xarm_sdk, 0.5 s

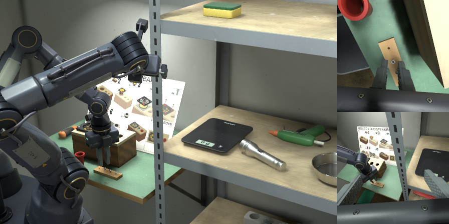R 298 -283 480, 72 48 -50, 51 -86 -9, 110. L 425 30 50, 0 0 -100, 94 -34 0, 17. Base. Camera -610 -1095 876, 72 57 -39, 62 -79 -2
right.set_servo_cartesian([298.2, -283.3, 480.0, -169.4, -59.6, 21.6])
right.set_gripper_position(850)
left.set_servo_cartesian([424.6, 30.1, 50.4, -179.9, -0.2, 70.0])
left.set_gripper_position(128)
base.move(0.0, 0.0, 0.0)

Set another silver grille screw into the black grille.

right.set_servo_cartesian([298.3, -283.3, 480.0, -169.5, -59.7, 21.7])
left.set_servo_cartesian([425.7, 30.3, 30.4, -180.3, 0.3, 70.0])
base.move(0.1, 0.0, 0.0)
